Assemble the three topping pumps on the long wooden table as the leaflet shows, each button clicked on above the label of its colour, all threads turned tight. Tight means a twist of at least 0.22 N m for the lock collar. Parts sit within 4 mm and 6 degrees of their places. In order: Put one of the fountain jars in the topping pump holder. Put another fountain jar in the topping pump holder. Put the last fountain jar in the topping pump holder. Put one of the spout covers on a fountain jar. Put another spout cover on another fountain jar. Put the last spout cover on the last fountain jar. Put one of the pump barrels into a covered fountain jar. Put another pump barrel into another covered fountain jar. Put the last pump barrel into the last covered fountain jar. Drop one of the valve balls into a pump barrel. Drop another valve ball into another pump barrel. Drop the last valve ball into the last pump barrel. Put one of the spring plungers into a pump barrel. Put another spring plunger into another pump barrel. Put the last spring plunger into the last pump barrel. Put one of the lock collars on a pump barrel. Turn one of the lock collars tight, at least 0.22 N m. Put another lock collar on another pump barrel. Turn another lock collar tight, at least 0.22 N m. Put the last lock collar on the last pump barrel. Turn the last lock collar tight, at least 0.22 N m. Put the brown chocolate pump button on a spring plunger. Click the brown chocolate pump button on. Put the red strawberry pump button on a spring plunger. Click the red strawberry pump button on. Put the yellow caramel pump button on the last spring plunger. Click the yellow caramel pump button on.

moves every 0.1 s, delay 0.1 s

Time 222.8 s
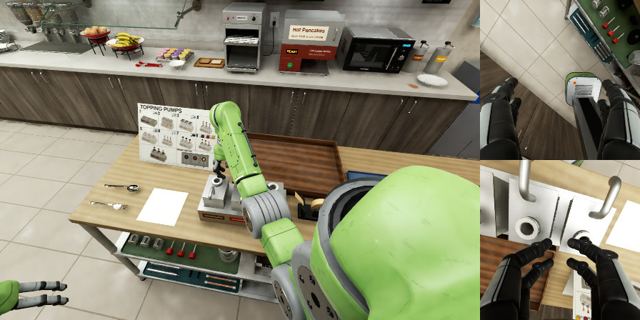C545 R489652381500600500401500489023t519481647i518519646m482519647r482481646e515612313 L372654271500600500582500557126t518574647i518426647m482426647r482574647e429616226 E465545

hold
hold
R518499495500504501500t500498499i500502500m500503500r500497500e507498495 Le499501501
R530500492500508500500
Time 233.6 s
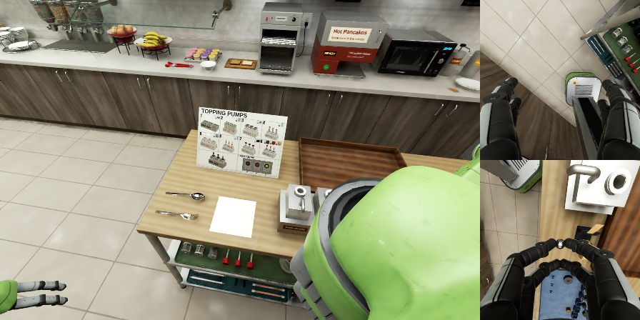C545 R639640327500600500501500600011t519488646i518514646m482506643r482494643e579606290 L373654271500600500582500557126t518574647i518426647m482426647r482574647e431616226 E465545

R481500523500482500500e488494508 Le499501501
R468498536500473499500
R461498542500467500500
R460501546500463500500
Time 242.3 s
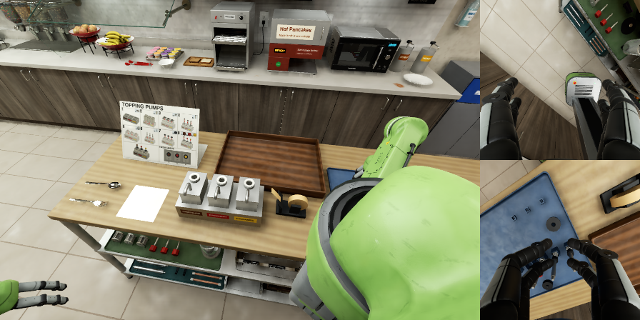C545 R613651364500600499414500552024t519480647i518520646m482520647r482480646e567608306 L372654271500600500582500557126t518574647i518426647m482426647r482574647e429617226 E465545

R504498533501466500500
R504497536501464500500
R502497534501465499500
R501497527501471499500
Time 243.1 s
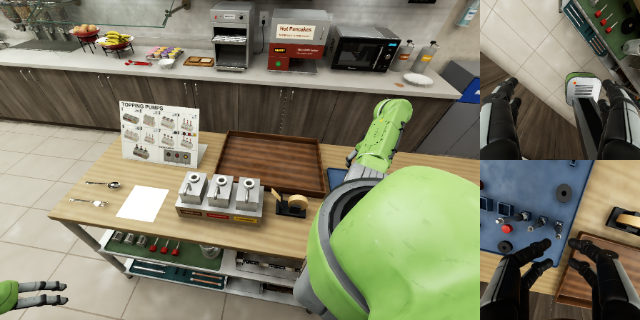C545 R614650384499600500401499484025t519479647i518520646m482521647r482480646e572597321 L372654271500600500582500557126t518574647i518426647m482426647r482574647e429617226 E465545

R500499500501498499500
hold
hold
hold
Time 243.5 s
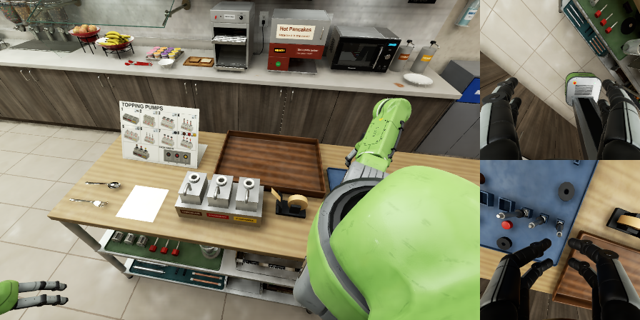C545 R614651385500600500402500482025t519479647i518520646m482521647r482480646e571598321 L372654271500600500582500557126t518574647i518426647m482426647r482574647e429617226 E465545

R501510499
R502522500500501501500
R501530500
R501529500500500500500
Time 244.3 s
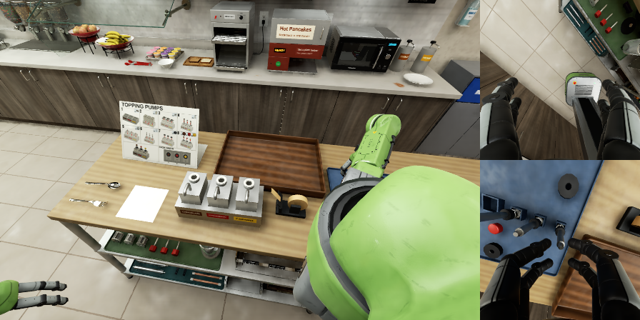C545 R615666385499600499402499482025t519479647i518520646m482521647r482480646e572604321 L372654271500600500582500557126t518574647i518426647m482426647r482574647e429617226 E465545

hold
hold
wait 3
Rt500505500i500495500m500495500r500504500
hold
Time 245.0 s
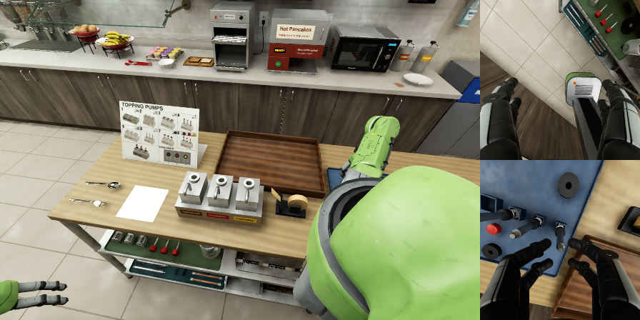C545 R615667385500600500402500482025t519480647i518520646m482521647r482480646e572604321 L372654271500600500582500557126t518574647i518426647m482426647r482574647e429617226 E465545

Rt500505500m500495500r500504500
Rt500505500i500495500m500495500r500504500
Rt500505500i500495500m500495500r500504500
Rt500505500m500495500r500504500
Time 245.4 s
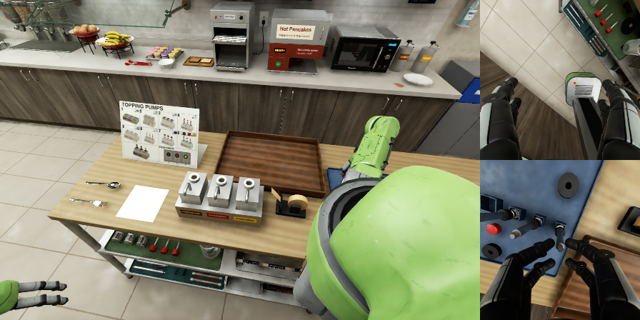C545 R615667385500600500402500482012t519487647i518514647m482515647r482485646e572604321 L372654271500600500582500557126t518574647i518426647m482426647r482574647e429617226 E465545

Rt500501500i500499500m500495500r500504500
Rm500495500r500504500
Rt500499500m500495500r500504501
Rm500495500r500504501
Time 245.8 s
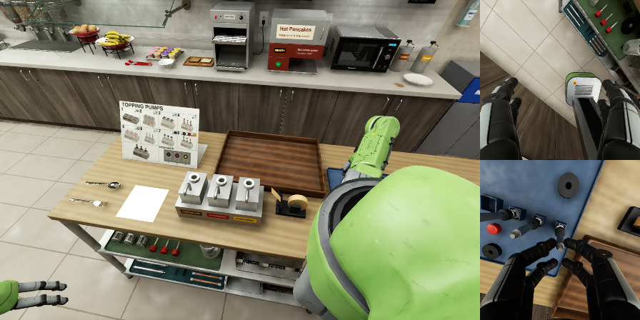C545 R615667385500600500402500482010t519488647i518514647m482509647r482490646e572604321 L372654271500600500582500557126t518574647i518426647m482426647r482574647e429617226 E465545

Rm500496500r500505500
Rt500506498i500493497m500494497r500506497
Rt500515494i500480491m500482490r500518490
Rt500522488i500470483m500472481r500528481
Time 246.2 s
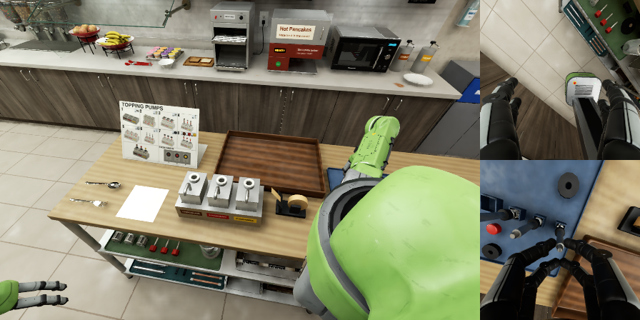C545 R615667385500600500402499482007t519489647i518512646m482505646r482493646e572604321 L372654271500600500582500557126t518574647i518426647m482426647r482574647e429617226 E465545

Rt500523487i500467481m500470480r500531480
Rt500523487m500470480
R500491498t500522488i500467481
R500477498
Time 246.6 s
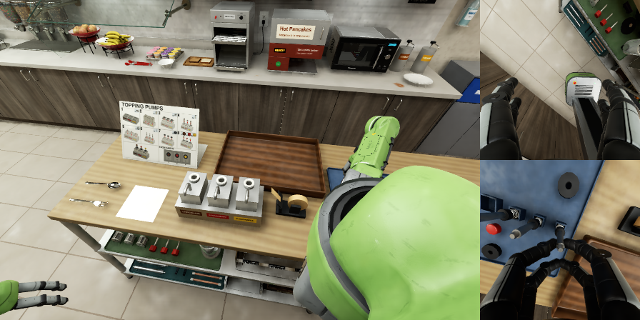C545 R615666385499600500402499482005t519490646i518512646m482504645r482494645e572604321 L372654271500600500582500557126t518574647i518426647m482426647r482574647e429617226 E465545

R500460499
R500445499
R499436498
R499431498
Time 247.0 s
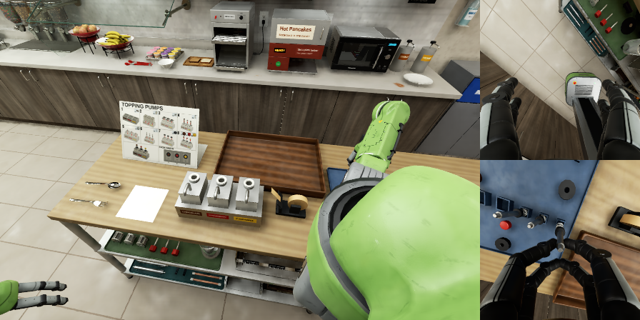C545 R615646385500600500402500482005t519490646i518512646m482504645r482494645e572595322 L372654271500600500582500557126t518574647i518426647m482426647r482574647e429617226 E465545

R494432500
R487434504499499500500
R472444509499498500500
R456460515499496500500
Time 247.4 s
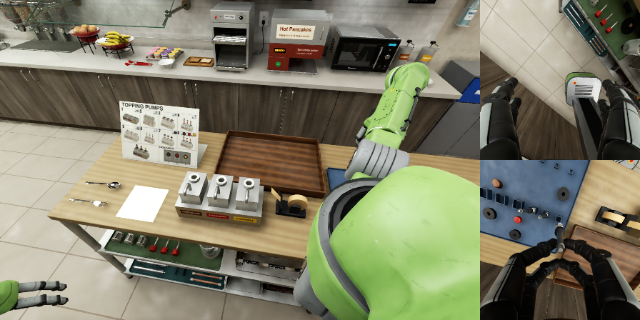C545 R610621388500600500402500481005t519490646i518512646m482504645r482494645e570579324 L372654271500600500582500557126t518574647i518426647m482426647r482574647e429617226 E465545

R443477520499495501500e474490512
R437489522500495501500
R436496521500495500500
R435499518500495500500
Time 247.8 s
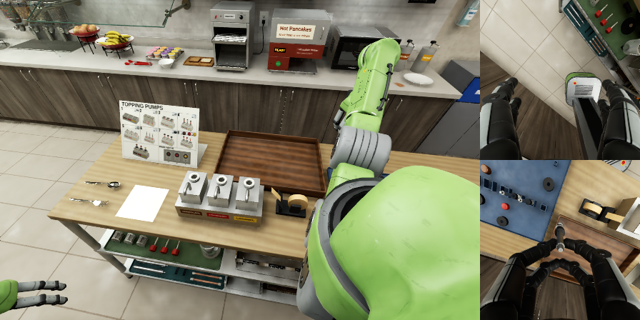C545 R586614397500600500403500474005t519490646i518512646m482504645r482494645e559576328 L372654271500600500582500557126t518574647i518426647m482426647r482574647e429617226 E465545

R435499515500495501500
R435499514500494501500
R435498512500494501500
R433499509500495500500
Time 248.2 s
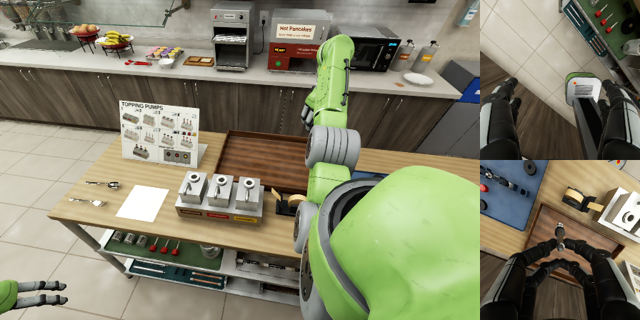C545 R559615403500600500406500467005t519490646i518512646m482504645r482494645e546577332 L372654271500600500582500557126t518574647i518426647m482426647r482574647e429617226 E465545

R433498506500495500500
R432499502500495500500
R433498499500494501500
R433499496500495501500
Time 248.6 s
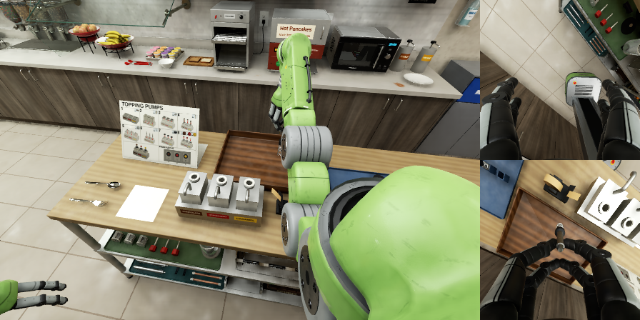C545 R532615405500600499408500460005t519490646i518512646m482504645r482494645e533578333 L372654271500600500582500557126t518574647i518426647m482426647r482574647e430617225 E465545

R433498493500495501500
R433499489500495501500
R434499486501494501500
R435499483500494500500
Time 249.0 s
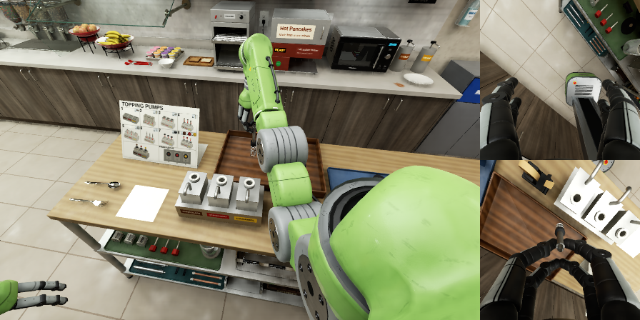C545 R504615402500600500412500453005t519490646i518512646m482504645r482494645e519579331 L372654271500600500582500557126t518574647i518426647m482426647r482574647e430617225 E465545

R435499481500495500500e468497493
R435498480500495501500e468494492
R436499479500495501500e468496493
R437499477500495501500
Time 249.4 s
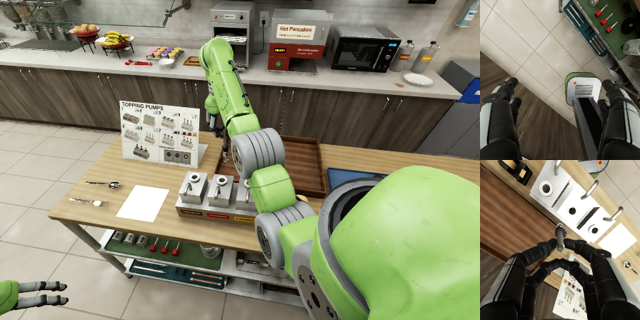C545 R477615395500600500415500447005t519490646i518512646m482504645r482494645e506578328 L372654271500600500582500557126t518574647i518426647m482426647r482574647e430617225 E465545

R440501477500495500500
R444504478500495500500
R457510482500496501500e477505495
R475516489e488509495
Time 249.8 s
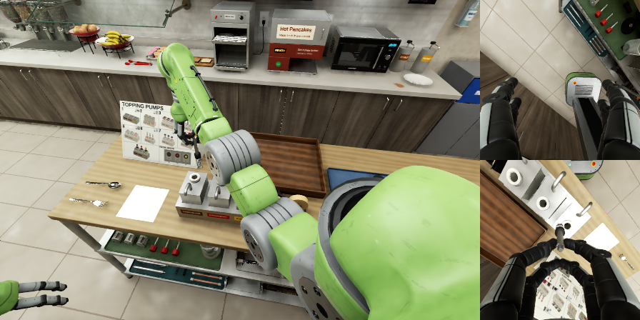C545 R455617387501600499419500441005t519490646i518512646m482504645r482494645e495579326 L372654271500600500582500557126t518574647i518426647m482426647r482574647e430617225 E465545

R491518495e496510497
R500513498e499509500
R503506499
hold
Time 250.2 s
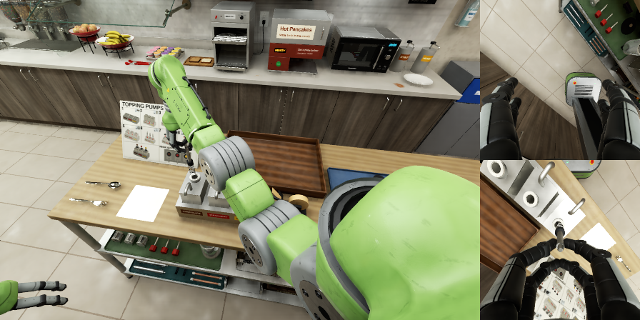C545 R452623386500600499419500441005t519490646i518512646m482504645r482494645e493582324 L372654270500600500582500557126t518574647i518426647m482426647r482574647e430617225 E465545

hold
hold
hold
hold
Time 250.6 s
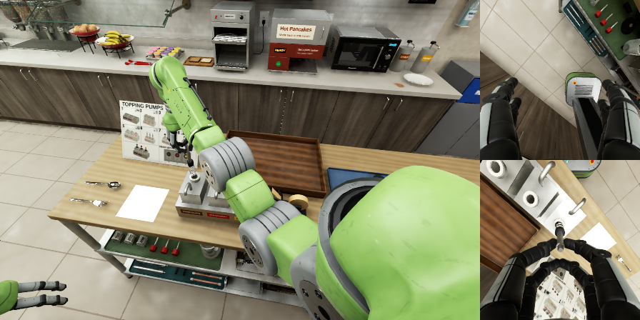C545 R452623386500600499419499441005t519490646i518512646m482504645r482494645e494582324 L372654271500600500582500557126t518574647i518426647m482426647r482574647e430617225 E465545

hold
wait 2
R503499499
hold
hold
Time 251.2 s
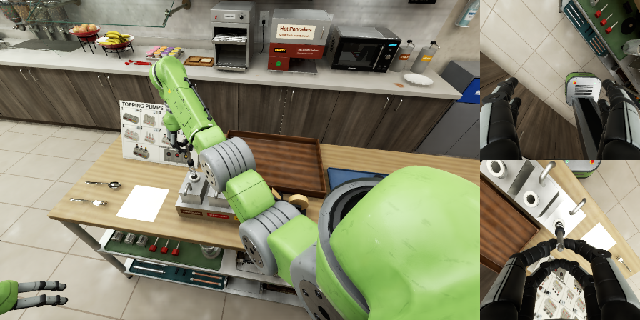C545 R452623386500600499419499441005t519490646i518512646m482504645r482494645e494582324 L372654271500600500582500557126t518574647i518426647m482426647r482574647e430617225 E465545

hold
R502505500500499500500
R503511501
R503516500
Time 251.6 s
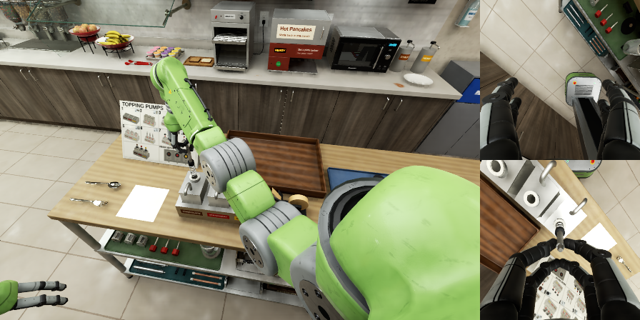C545 R453625387500600499420500440005t519490646i518512646m482504645r482494645e494584325 L372654271500600500582500557126t518574647i518426647m482426647r482574647e430617226 E465545

R502519499
R502525498
R502531498
R501534498
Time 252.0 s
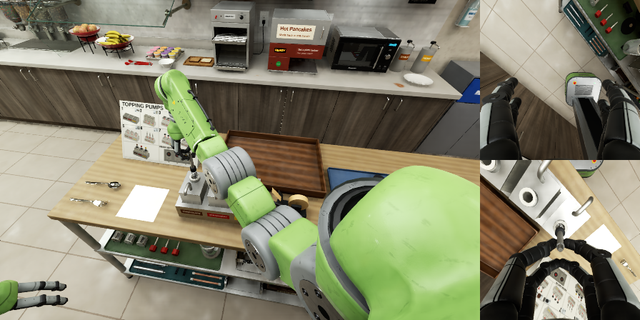C545 R453635387500600499420499440005t519490646i518512646m482504645r482494645e495591324 L372654271500600500582500557126t518574647i518426647m482426647r482574647e430617225 E465545

R501534499
R501529499
R501523499
R501514499
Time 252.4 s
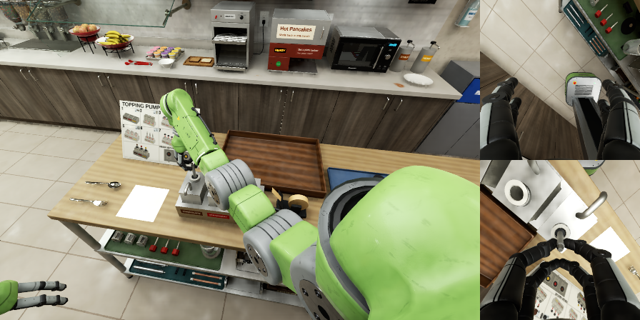C545 R453648387500600499420499440005t519490646i518512646m482504645r482494645e495599323 L372654271500600500582500557126t518574647i518426647m482426647r482574647e430617225 E465545

R501508498
R502503498
hold
hold
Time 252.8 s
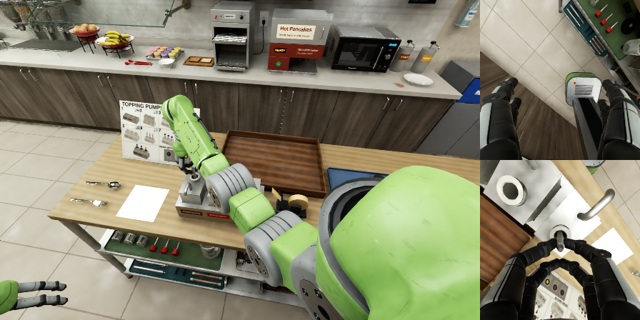C545 R453650386500600499420499440005t519490646i518512646m482504645r482494645e495601323 L372654271500600500582500557126t518574647i518426647m482426647r482574647e430617225 E465545

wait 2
Rt500511495i500482492m500484492r500516492
R501499499t499500500i500499500m500499500r500501500
Rt500499500i500501500m500501500r500499500
Rt500499500i500502500m500501500r500499500
Rt500499499m500501499r500499499
Rt500498499i500502499m500502499r500498499
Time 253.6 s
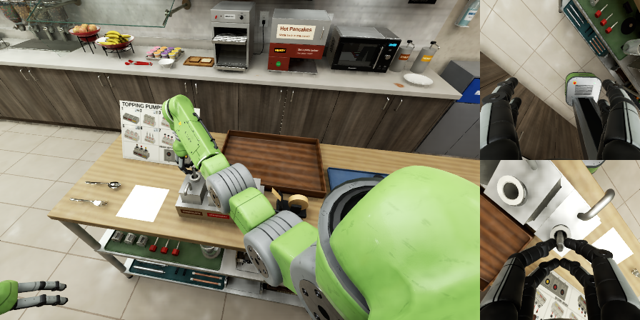C545 R453650387500600499420499440011t519487646i518514646m482507646r482492646e495601323 L372654271500600500582500557126t518574647i518426647m482426647r482574647e430617226 E465545

Rt500493500i500507500m500510500r500491500
Rm500511501
Rt500496501i500504501r500492501
Ri500499500
R501491499m500502500
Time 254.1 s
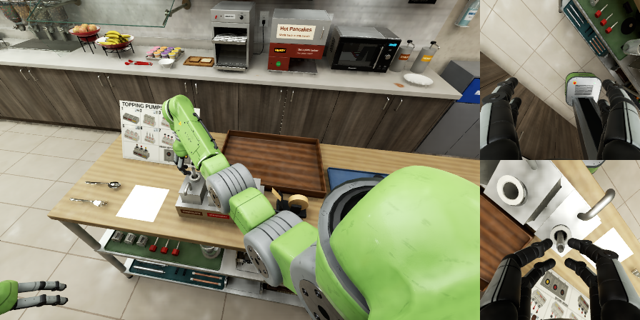C545 R453650387500600499420499440023t519481647i518520647m482517646r482483646e495601323 L372654271500600500582500557126t518574647i518426647m482426647r482574647e430617225 E465545

R501478499
R501469499m500501500
R501469498
R501476498
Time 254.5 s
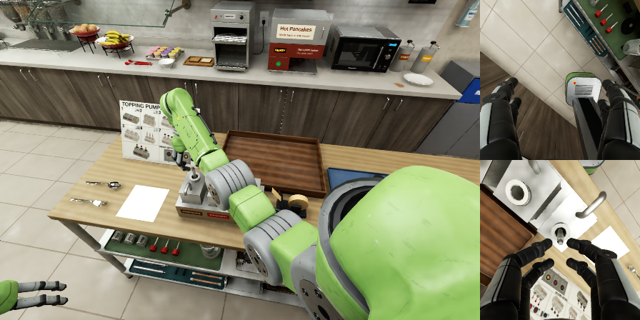C545 R453643387500600500420499440021t519481647i518518646m482518646r482482646e495597323 L372654271500600500582500557126t518574647i518426647m482426647r482574647e430617225 E465545

R501484499
R501491500
hold
hold
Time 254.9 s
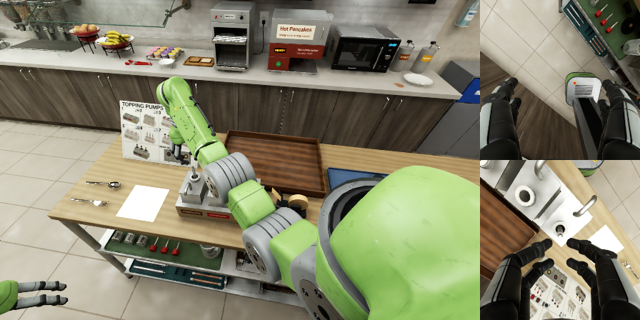C545 R453636387500600499420499440021t519481647i518518646m482518646r482482646e494592324 L372654271500600500582500557126t518574647i518426647m482426647r482574647e430617226 E465545

R501499498
hold
hold
hold
